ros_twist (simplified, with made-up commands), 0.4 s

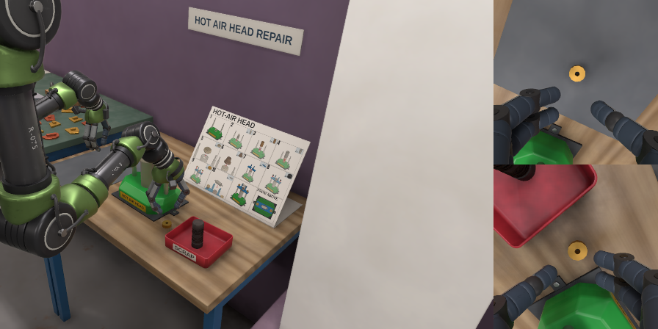R 464 -143 76, 0 0 -100, -89 46 0, 37, tips 0 -27 145, 12 26 147, -12 27 146. L 505 250 119, 0 0 -100, 92 40 0, 31, tips 0 24 145, 12 -24 146, -12 -24 146. Base. Camera -155 -822 706, 73 50 -46, 60 -79 10

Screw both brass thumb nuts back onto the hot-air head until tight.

right_twist: {linear: {x: 0.000, y: 0.000, z: 0.000}, angular: {x: 0.00, y: 0.00, z: 0.00}}
right_gripper: {position: 0.037}
right_thumb: {thumb_x: 0.000, thumb_y: 0.000, thumb_z: 0.000}
right_index: {index_x: 0.000, index_y: 0.000, index_z: 0.000}
right_middle: {middle_x: 0.000, middle_y: 0.000, middle_z: 0.000}
left_twist: {linear: {x: -0.001, y: 0.007, z: -0.062}, angular: {x: 0.00, y: 0.00, z: 0.02}}
left_gripper: {position: 0.037}
left_thumb: {thumb_x: 0.000, thumb_y: 0.000, thumb_z: 0.000}
left_index: {index_x: 0.000, index_y: 0.000, index_z: 0.000}
left_middle: {middle_x: 0.000, middle_y: 0.000, middle_z: 0.000}
cmd_vel: {linear: {x: 0.000, y: 0.000}, angular: {z: 0.000}}
